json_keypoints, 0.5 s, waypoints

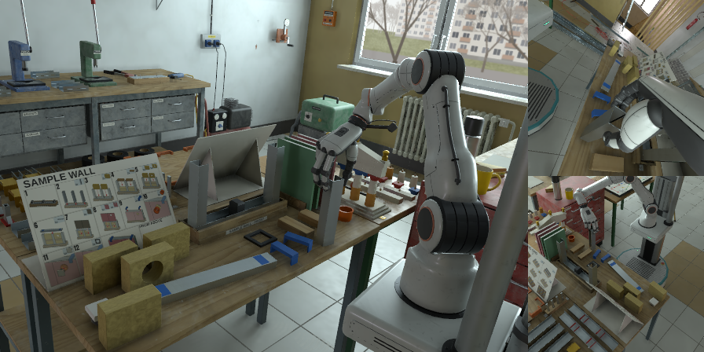R 504 -289 225, 0 0 -100, 32 95 0, 61, tips 21 25 176, 34 107 178, 9 107 178, -14 57 94, -30 56 84. Base. Camera -141 936 759, 56 -74 -36, -77 -63 9
{"arm": {"points": [504.0, -289.1, 345.3, 491.5, -326.9, 225.1, 517.0, -250.4, 225.5], "thumb": [21.1, 25.2, 176.3], "index": [33.5, 107.5, 178.2], "middle": [8.7, 106.8, 177.9], "ring": [-14.2, 57.1, 93.9], "little": [-30.4, 55.8, 84.2]}, "base": [0.0, 0.0, 0.000]}

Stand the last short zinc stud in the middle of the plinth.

{"arm": {"points": [504.6, -288.3, 345.4, 494.0, -319.7, 225.5, 514.5, -257.5, 225.3], "thumb": [21.2, 31.8, 176.4], "index": [33.5, 97.7, 178.1], "middle": [8.7, 97.1, 177.9], "ring": [-14.2, 57.1, 94.0], "little": [-30.0, 55.9, 84.2]}}
